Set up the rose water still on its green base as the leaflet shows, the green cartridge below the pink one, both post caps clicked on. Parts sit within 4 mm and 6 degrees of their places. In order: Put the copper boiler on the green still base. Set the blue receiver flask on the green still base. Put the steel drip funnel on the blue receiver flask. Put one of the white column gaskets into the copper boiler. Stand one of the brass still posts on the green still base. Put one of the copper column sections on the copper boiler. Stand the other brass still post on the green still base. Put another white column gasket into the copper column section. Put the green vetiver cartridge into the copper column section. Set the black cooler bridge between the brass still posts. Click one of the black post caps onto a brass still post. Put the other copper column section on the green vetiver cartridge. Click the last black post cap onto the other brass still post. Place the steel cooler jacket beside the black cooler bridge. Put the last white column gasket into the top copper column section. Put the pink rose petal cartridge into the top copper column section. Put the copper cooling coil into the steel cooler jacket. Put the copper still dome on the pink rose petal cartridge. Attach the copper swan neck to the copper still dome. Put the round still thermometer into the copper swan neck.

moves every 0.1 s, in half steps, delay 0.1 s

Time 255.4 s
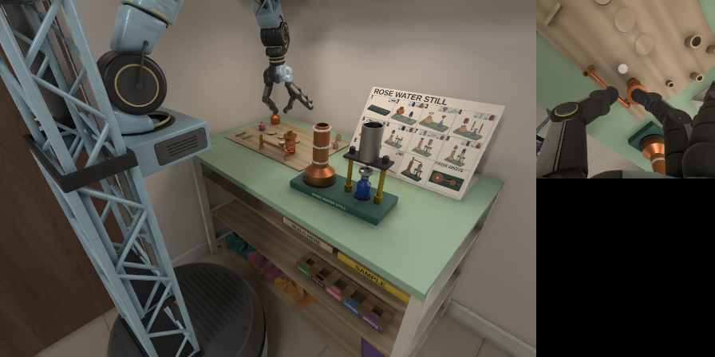C531 R509586536506600506600494494018t500477676i530622660m500519677r470621661e472427465

R459534606r500504496
R460536604497500498500i500504496r500501499
R459536606497500498500
R457536605495500497500
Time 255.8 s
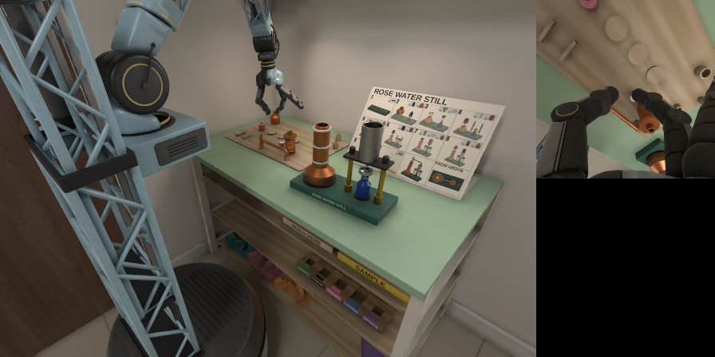C531 R501593558507600503600493494019t500477676i530622659m500520678r470625657e471435482

R457536605
R458536603498500496500
R463534597498500496500e482556570
R466530589
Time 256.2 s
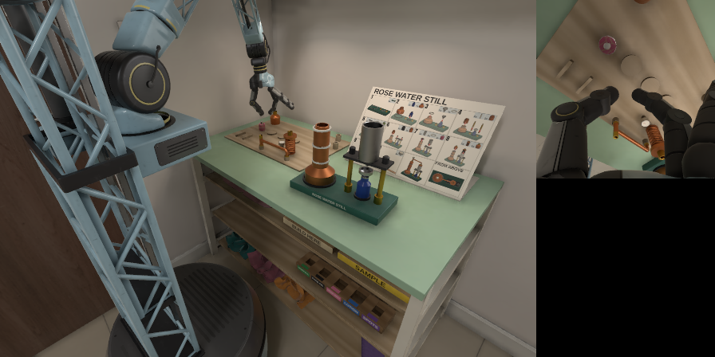C531 R493601579509600500599491493019t500477676i530622659m500520678r470625657e466446500

R473524572
R479520554500500500500
R488510531
hold
